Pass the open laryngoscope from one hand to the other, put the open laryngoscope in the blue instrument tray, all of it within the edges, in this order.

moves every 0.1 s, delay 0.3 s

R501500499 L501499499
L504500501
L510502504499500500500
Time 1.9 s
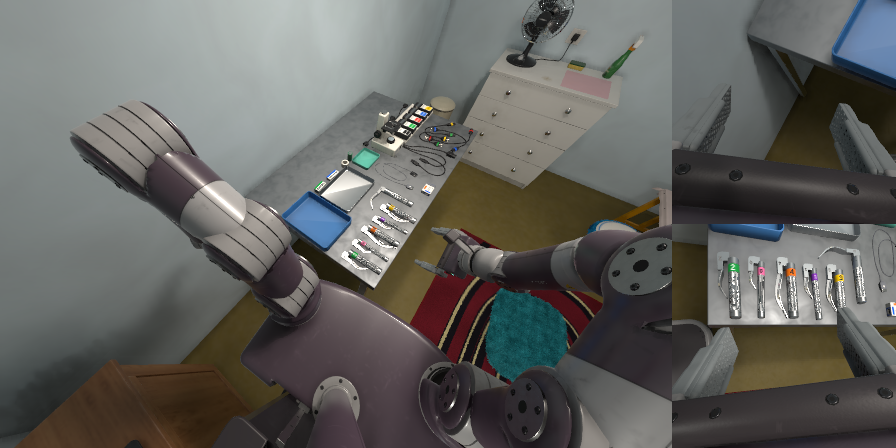C558 R562651323464573558548462579094e569546263 L418658352489573567589537475094e439549304

L517504508498501501500
L524505512497502501500
L531507516497502501500
L538509519496502501500
L543511521495503502500
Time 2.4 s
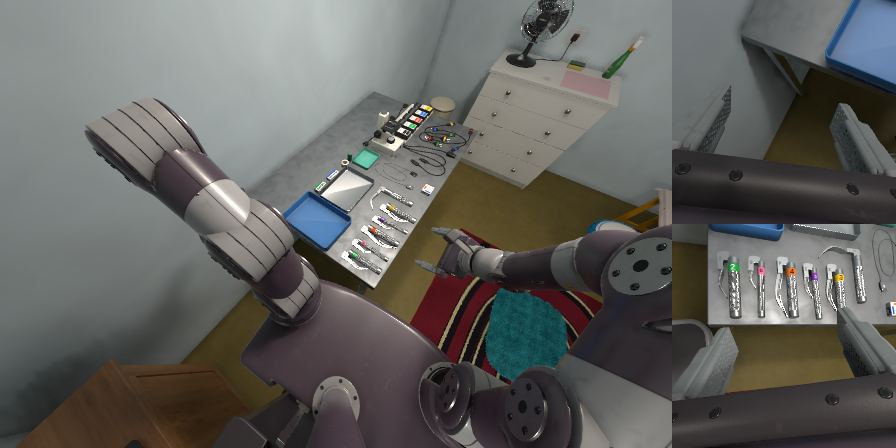C558 R562651323464574558548462579094e569546263 L423659355489574566589537473094e441549306

L546512523495504502500
L547512524495504501500
R500499499 L547512524496503501500
L546512524496503501500
L546512524495503501500
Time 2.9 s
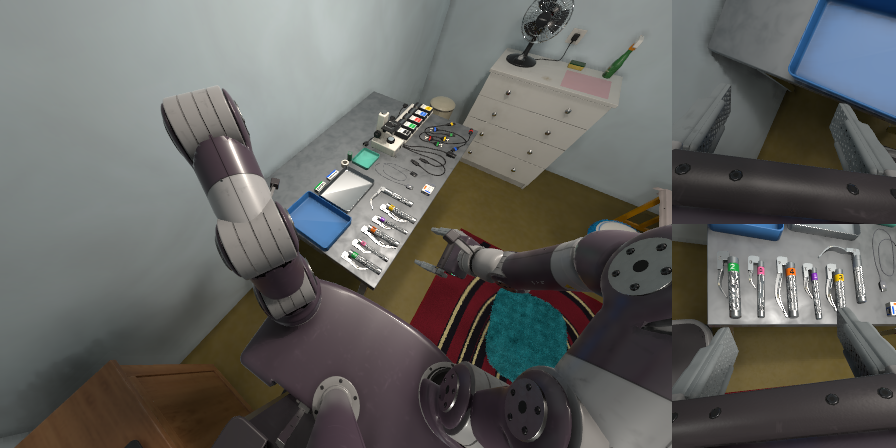C558 R562651322464574558548462579094e569546262 L444665367489579560586537466094e454551318

L547512525495504501500
L547512525496504500500
L547513525496504500500
L547513525496504500500
L547513525496504500500
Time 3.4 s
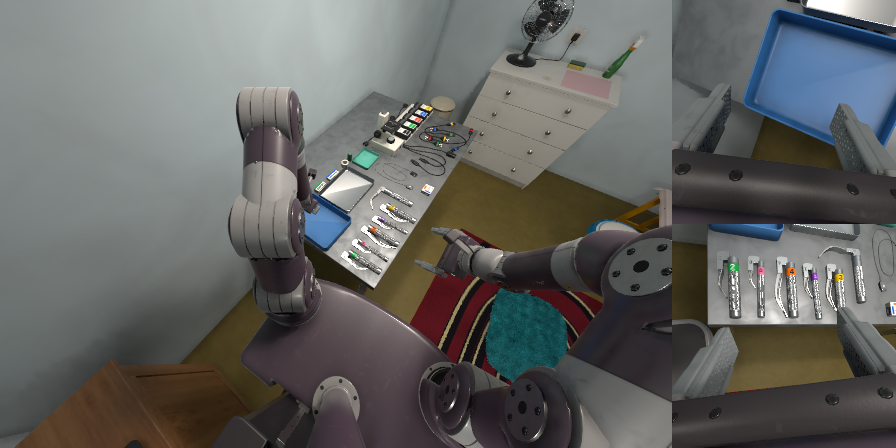C558 R562651322464574558548462579094e568546262 L468672380490584553584536459094e472556330

L547512525497504499500
L548512526498505497500
L548513527500505494460
L548513527502506491460
L549513527503506489460
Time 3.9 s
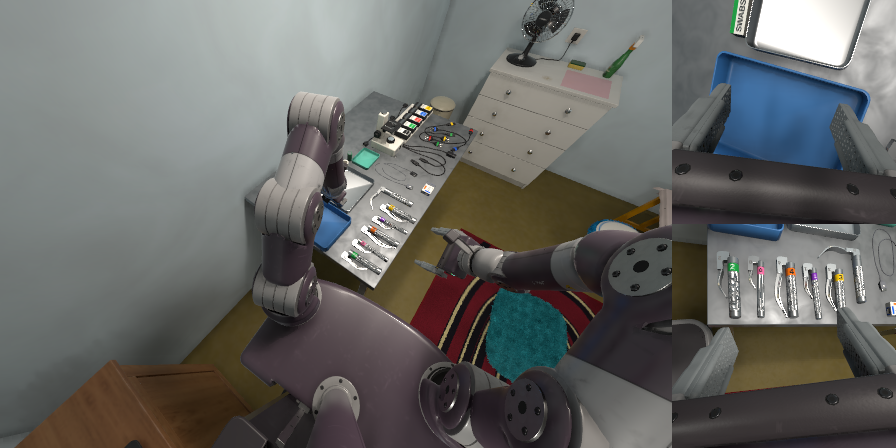C558 R562651322464574557548462579094e568546262 L493680394494588547581532451094e488564340

L542510523503506490482
L530507517502505491500
L521504512502504493500
Re500500502 L518503510502503494500e498521493
L517504511502502494500
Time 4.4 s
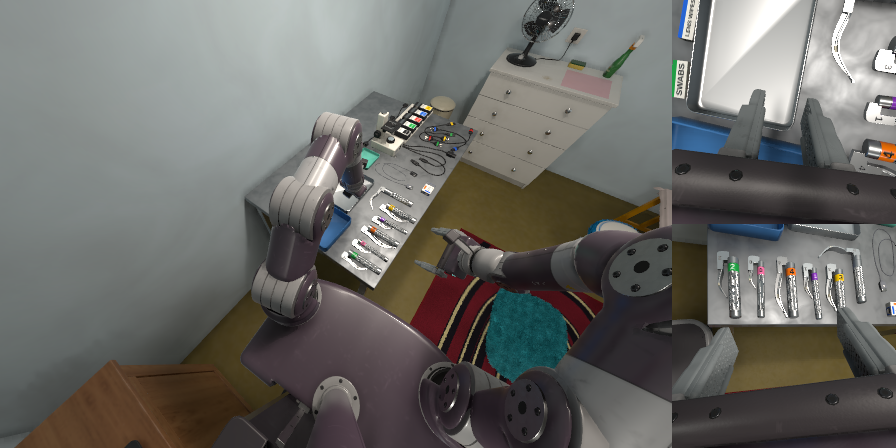C558 R562651322464574557548462579094e568546262 L516687406511587549580522443035e497577345

L518506512502502493500
L523507513502504491500
Re500500502 L527507513502505490500e493549485
L527508514502505489500
Re501500502 L525510514502505489500e498539502
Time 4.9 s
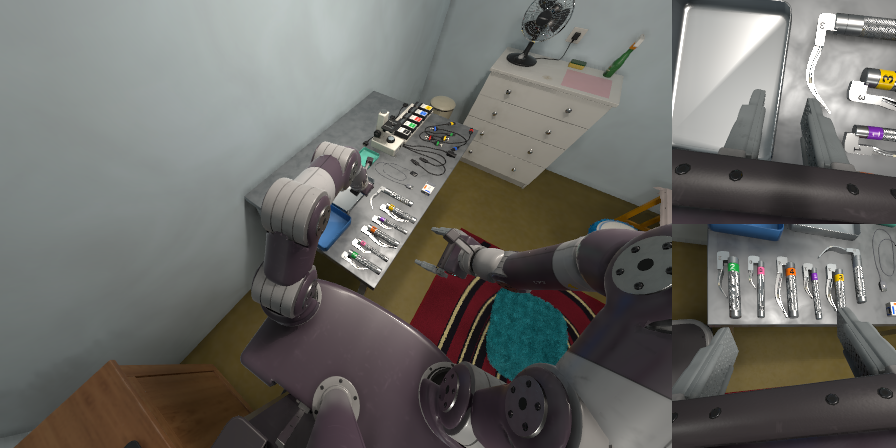C558 R562650322464574557548462579094e568545262 L526690413523584550579514440035e495590340

Re501500503 L519510511501504490500e498534503
Re501500503 L512508508501503492500e498526503
L506505505501502495500
hold
hold
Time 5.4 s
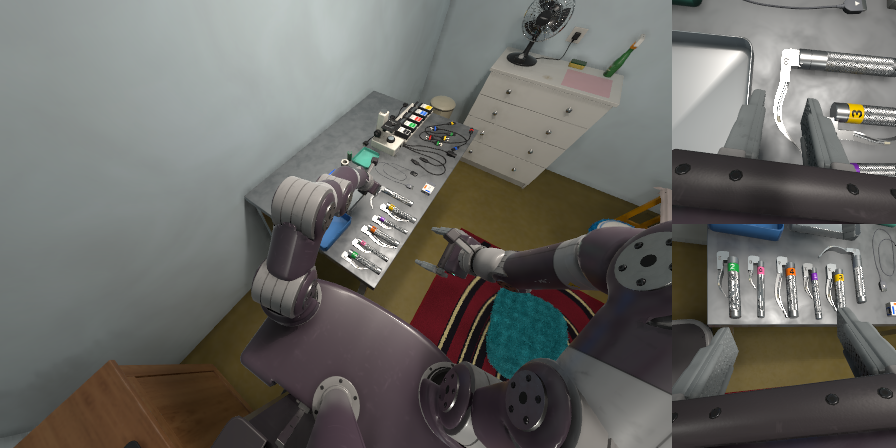C558 R562650322464574557548462579094e568545262 L539695419541577548575502434035e494611337

hold
hold
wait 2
L499498499
L499498498
hold
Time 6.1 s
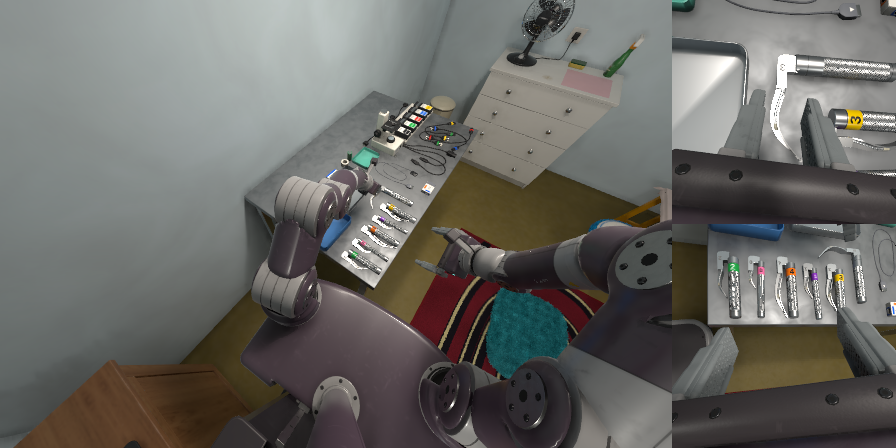C558 R562650322464574557548462579094e569544263 L540697420544576549574500433035e494615338

hold
hold
L503506503
Re500500502 L506512506e506510511
Re501500502 L509518510e509513515
Re501500503 L511522512501499500500e511517517
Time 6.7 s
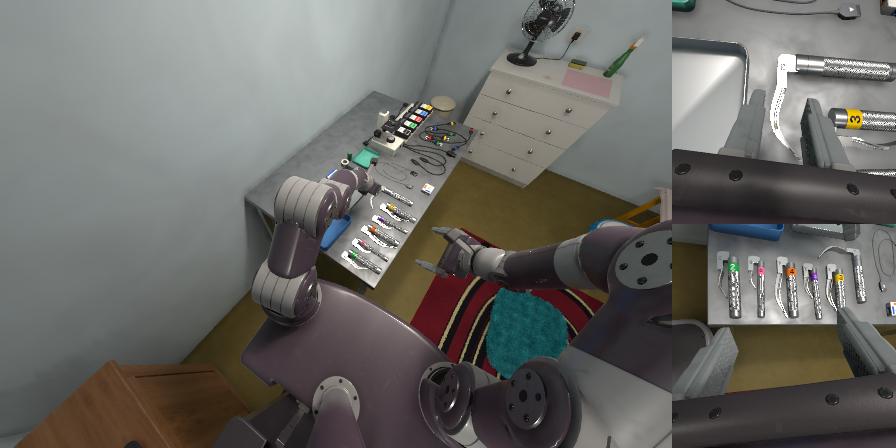C558 R562650322464573557548462579094e569545263 L540696420544576549574500433035e493615338

Re501500503 L511525511e511521516
Re501500503 L510524510e509524513
Re501500503 L508521508e506524509
Re501500503 L506517505e504522505
L504511503
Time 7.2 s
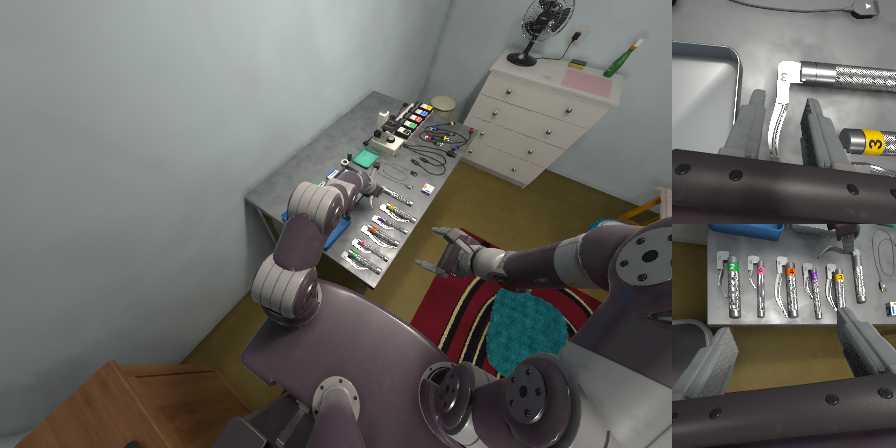C558 R562650322464574557548462579094e569544263 L545708426543576549575500434035e498622345

L502506502
hold
L500500499
hold
L500500499500500500464
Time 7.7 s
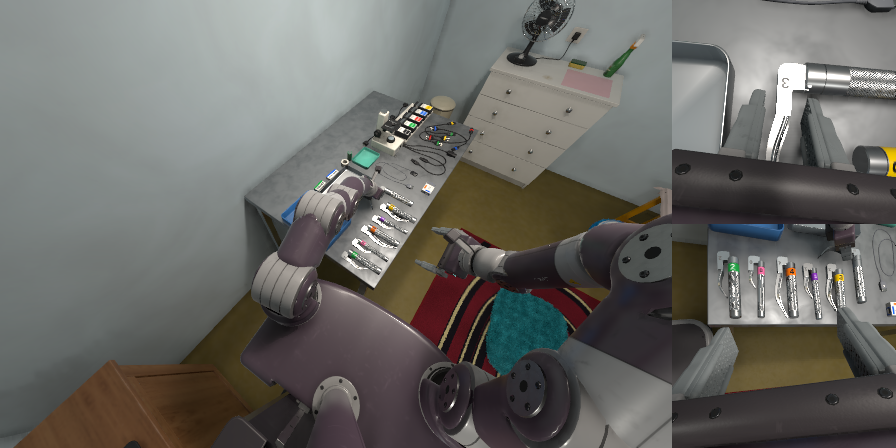C558 R562650322464574557548462579094e569544264 L548715429543575549575500434036e500631348

hold
hold
hold
hold
hold
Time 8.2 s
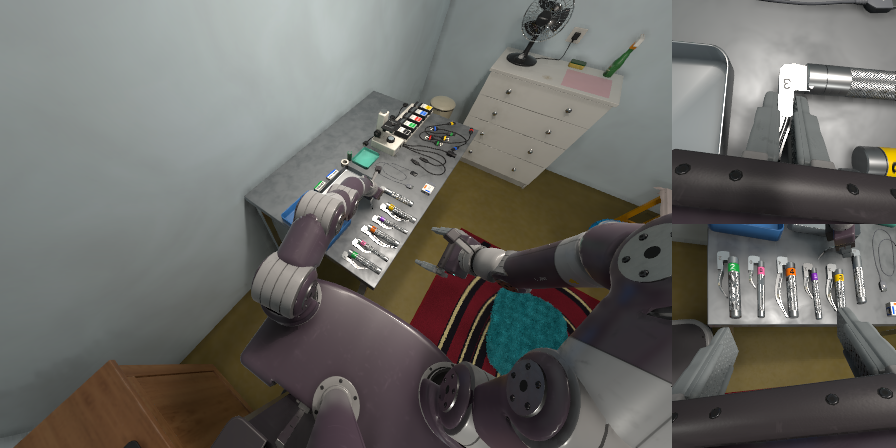C558 R562650322464573557548462579094e569544264 L548715429543575549575500434014e500632348

R499500504500501501500 L499496499
R498501508499502502500 L499491499
R496502512498504502500 L500483500
R495502515498505503500 L500477499500501499500
R494503518498506505500 L499470497500503498500
R494504522497508506500 L498466495499506498500
R493505525497509506500 L497462491499508498500
R493506526497509506500 L494461485499508498500
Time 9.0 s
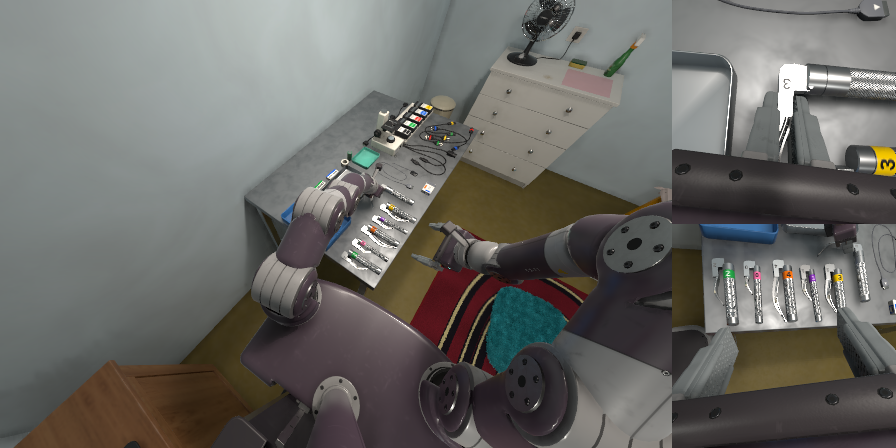C558 R560651327464574557553466577094e569545267 L548710428543576549574501433014e500626348

R492506526497510506500 L489461478500509497500
R492505526496510506460 L485463471499510497500
R492505526496510507500 L482468466499511497500
R492505527497509507500 L480474463499511498500
R492507527497509506500 L479482462499510498500
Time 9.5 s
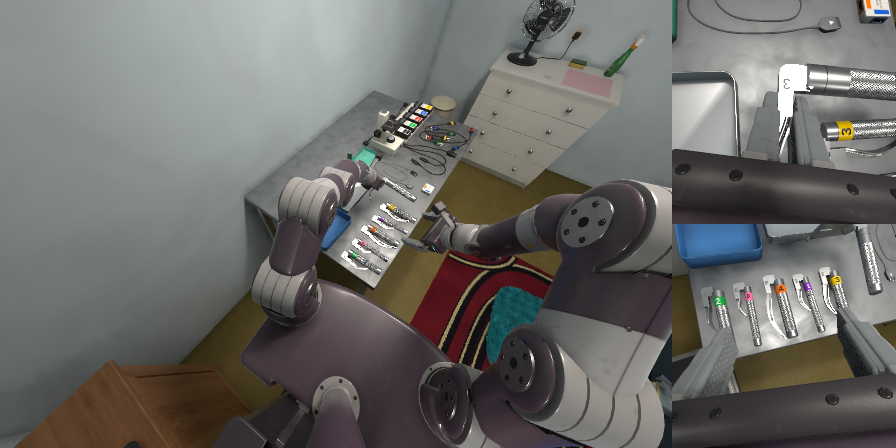C558 R557655341465574558568477570094e567550277 L545692422551575543565499424014e494610343

R492507526497509506500 L480486463499509498500
R492507524497509506500e497508511 L482489466499508498500e486482486
R492506522497509506500e495512514 L484491469499507498500e489480492
R493506518498507505500e495510514 L487493474499506498500
R494505514498506503500e498505507 L489495479499505498500e493487497
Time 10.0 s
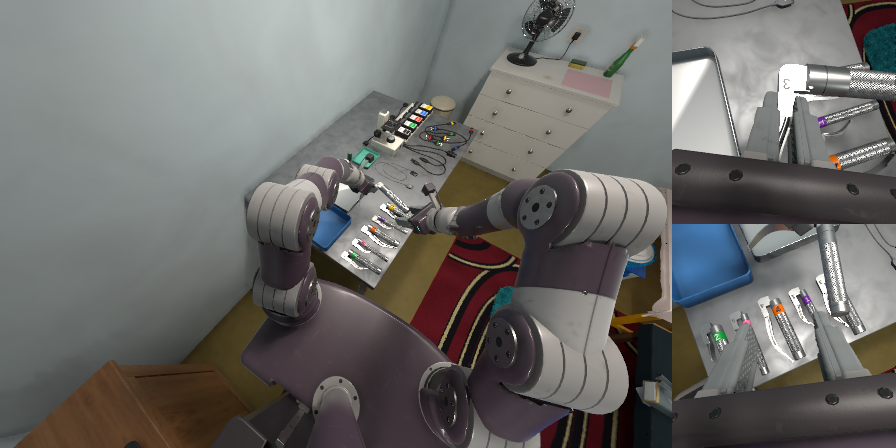C558 R552659356466574558580491559054e565556287 L534680404560573532549498413014e485597331

R495503510499504502500e497505503 L492497483e495490500
R496502507 L494497488499502499500e497493499
R499501503 L497496493e498498499
Le500500500
hold
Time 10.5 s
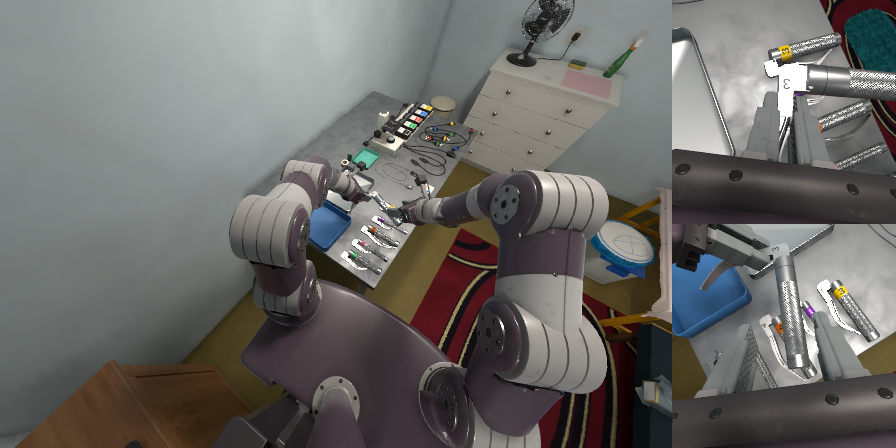C558 R549663365467575558587500549054e562562292 L528679391564572525540496409014e481589327

hold
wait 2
R500498497 L501498498
L501498497
hold
hold
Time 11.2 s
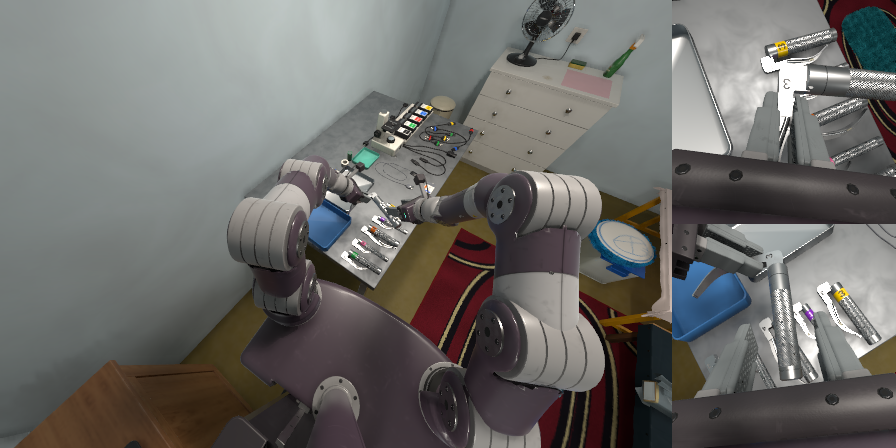C558 R548663366468574558587500549054e562562293 L527678390565572524539496408014e480589327

hold
R498503502
R495509506499500500500
R493515510
R492519511498501499500 L500498499
R492521510
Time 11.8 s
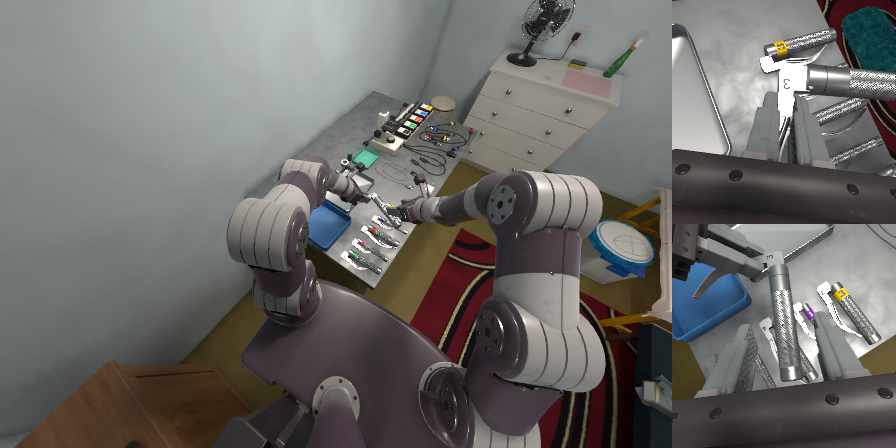C558 R548663366468574558587500549054e561563293 L527678390565572524539496408014e480589326

R493520509
R495518507
R497514505
R498509503
R499505501
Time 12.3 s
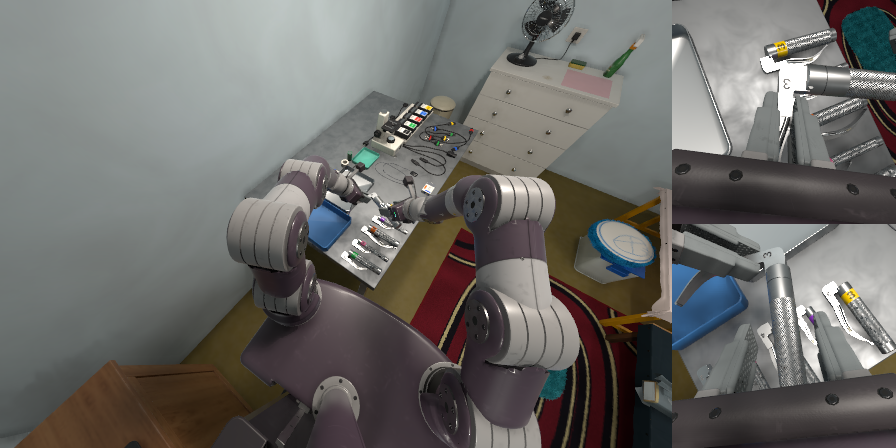C558 R544674372469576556588500548054e559572300 L527678390565572524539496408014e480589326

hold
R500500499
hold
R500499498500500500460
R500499498500500500460
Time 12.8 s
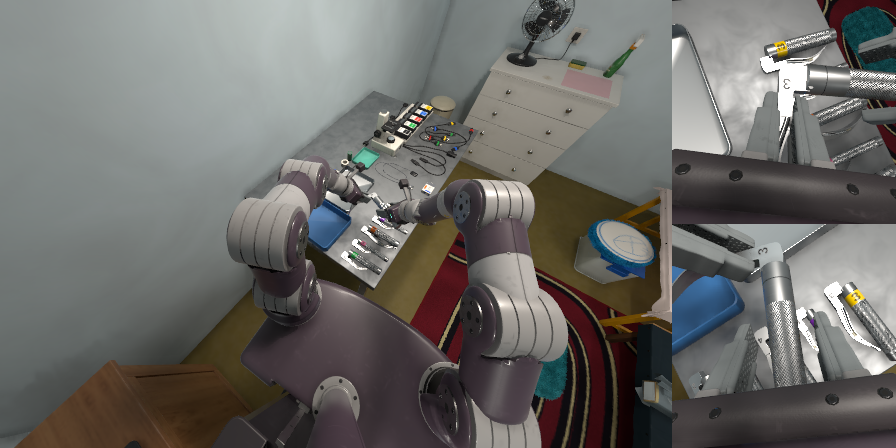C558 R543679374469576557588500548054e558576303 L527678390565572524539496408014e480589326

R500499498500500500460
R501499498500500500490
R501499498500500500490
R500499498500500500490
hold
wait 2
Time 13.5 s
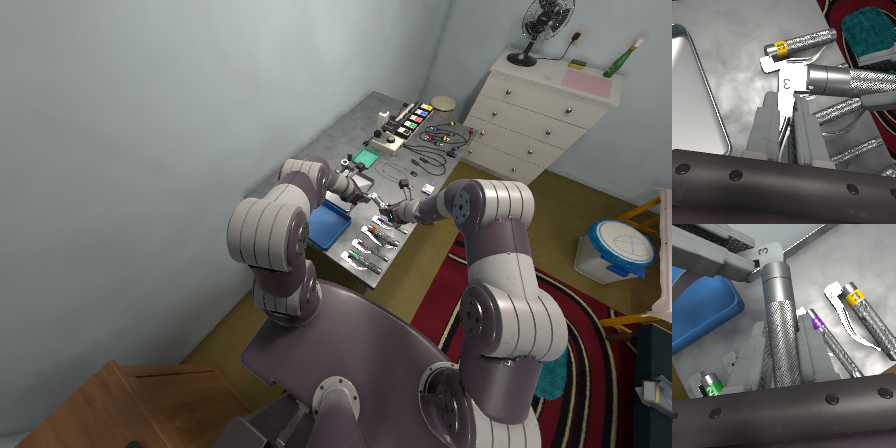C558 R543679374469576556588500548027e558576303 L527678390565572524539496408014e480589326

hold
L501498498500500499522
hold
L500499498
hold
R501498499 L498495498
Re501500499 L496488497e498488500
Re501501498 L493479496e497478499
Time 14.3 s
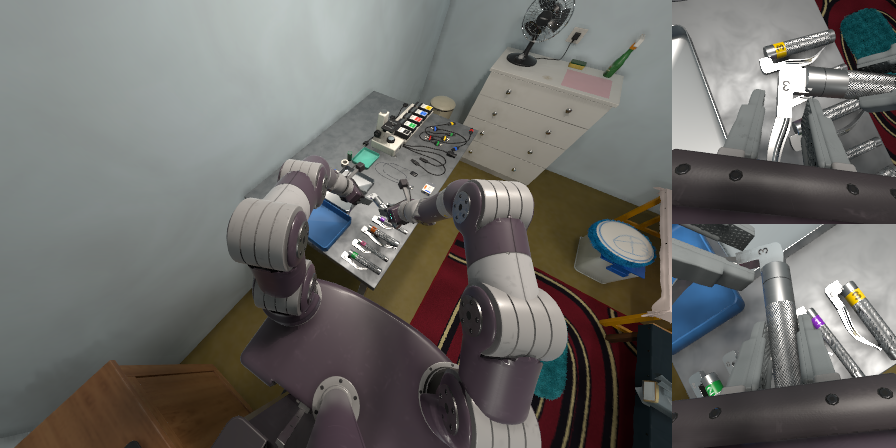C558 R543679374469577556588500548027e558576303 L527678390565572524539495408036e480589326

L491470495
L489461495
L489452495
L489447495
L489445495
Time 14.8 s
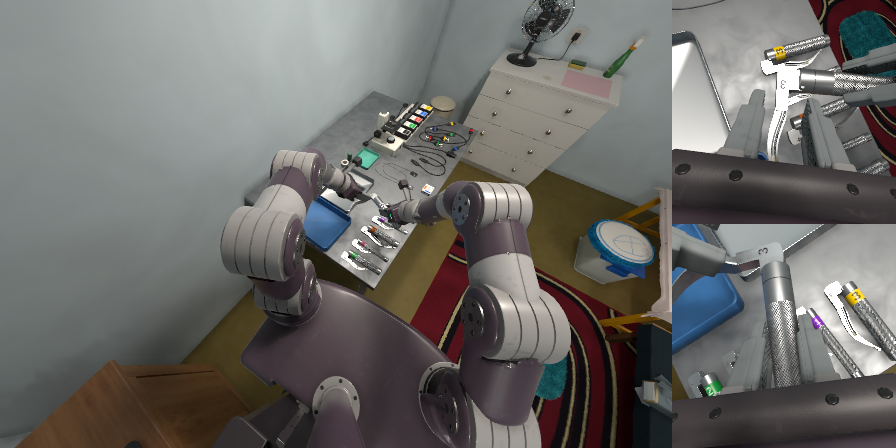C558 R543679374469577556588500548027e558577302 L523669388565572524540495408036e479582325

L490445495
L491445495
L492448496
L493454497
L494463497
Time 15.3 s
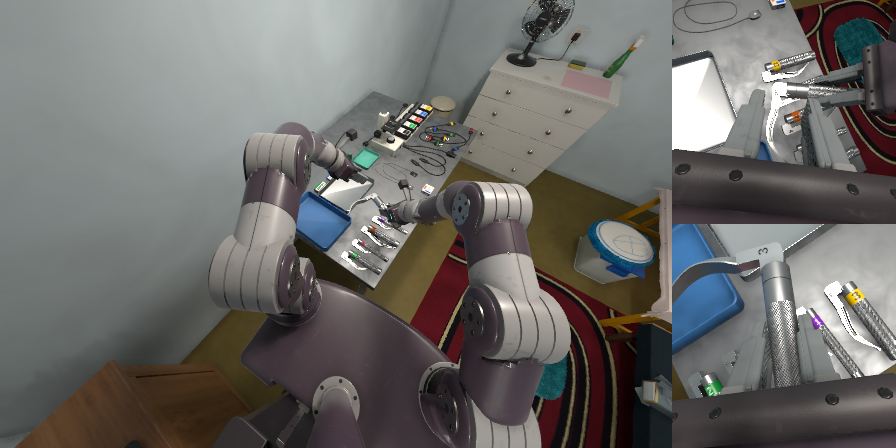C558 R543679374469577556588500548027e558577303 L518641386565572525540496408036e475565315

L496472497
L498482498
hold
L500498498
hold
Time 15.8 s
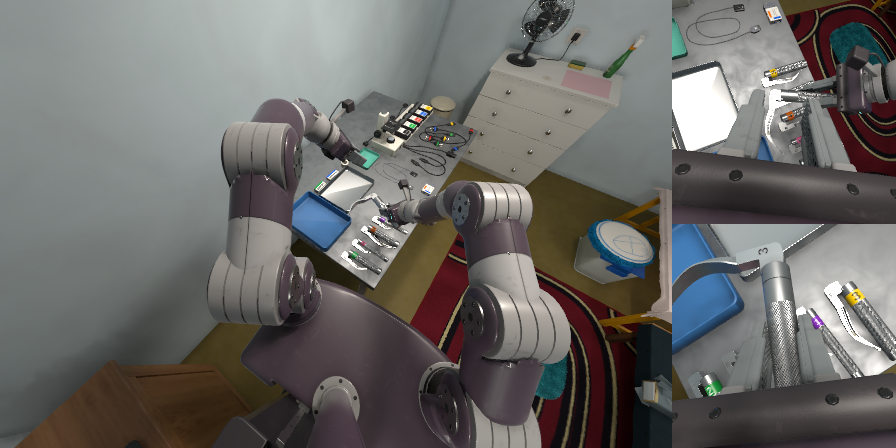C558 R543679375469577556588500548027e558577303 L514622385565572525540495408036e473555307

hold
R494498500
R487499501
R479500503
R472500504
R465501506501500501500
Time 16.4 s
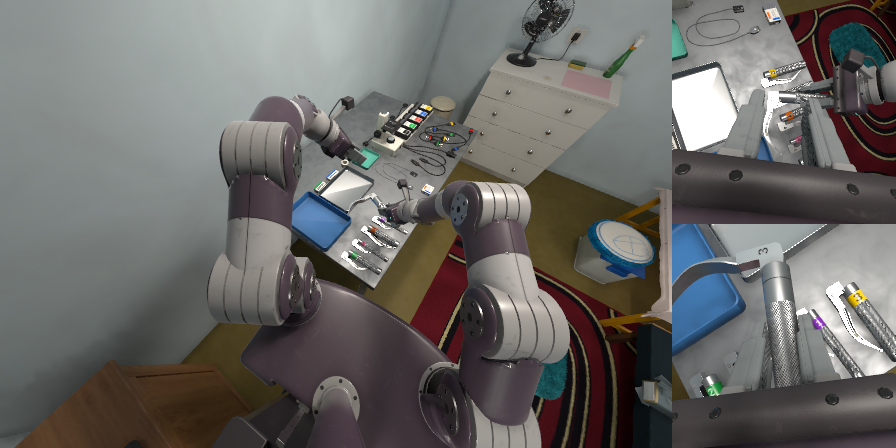C558 R541679375469577556588500548027e558577303 L514621385565572524539495408036e473555307

R459502507
R455503509
R452503509502500501500
R451505509
R452507509
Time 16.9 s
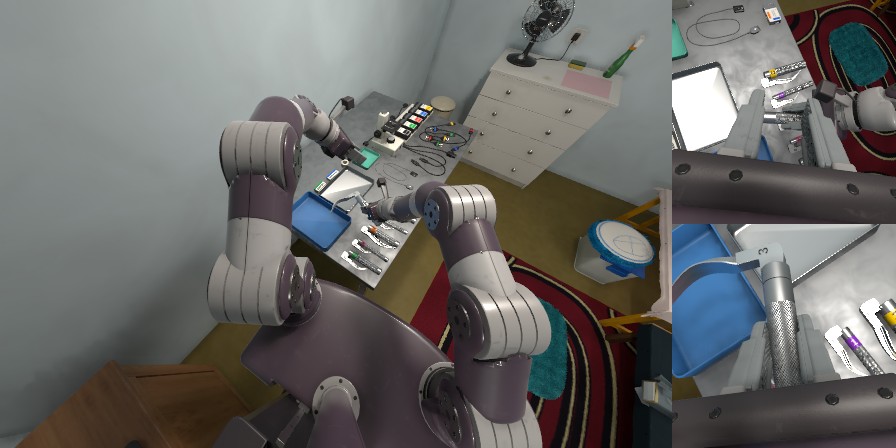C558 R524681379469576556588500548027e548581304 L514621385565572524539495408036e473555307

R453509509
R454512509502500501500
R458515508
R463517507
R473519505
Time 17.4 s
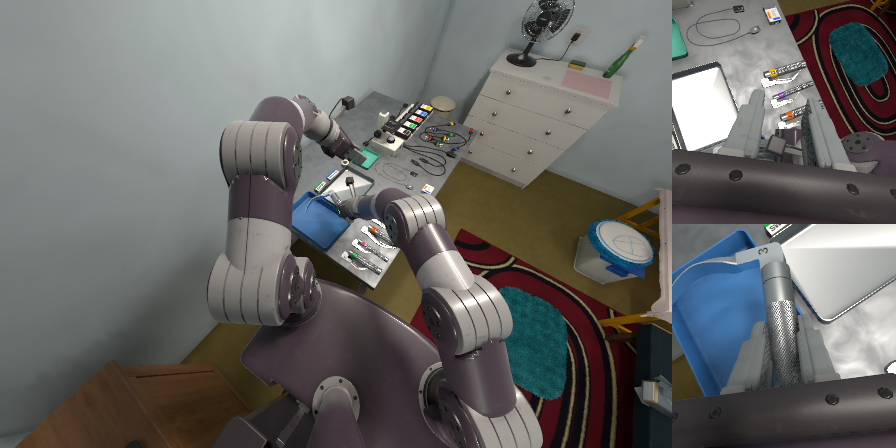C558 R499687384469576557588500548027e532590305 L514621385565572524539495408036e474555307

R482519503
R490515502
R496511501
R500505500
hold
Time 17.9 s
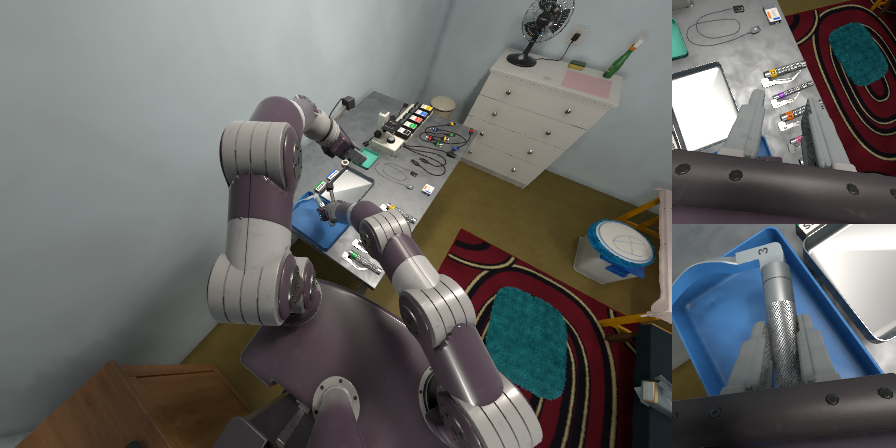C558 R483697387468575558588500548027e522605307 L514621385565572524539495408036e474555307

hold
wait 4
R501497498
hold
hold
hold
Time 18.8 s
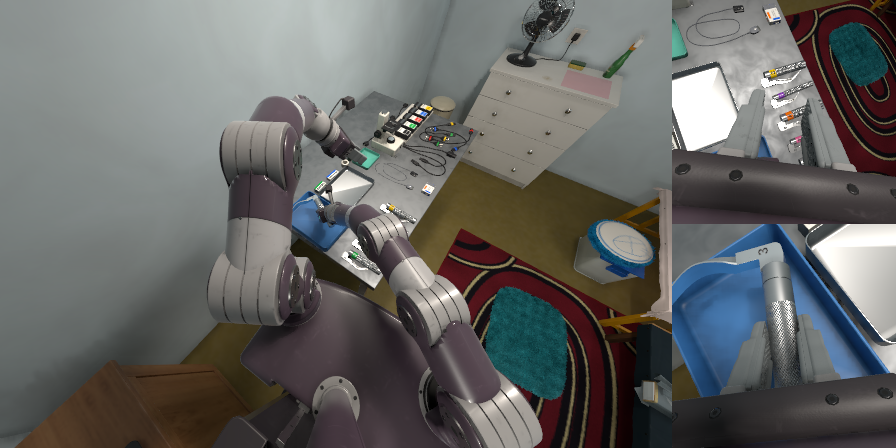C558 R483700388468575558588500548027e522609307 L514621385565572524539495408036e474555307

R500504499501501500500
R500510499
R501515499500501501500
R501519499
R501521499
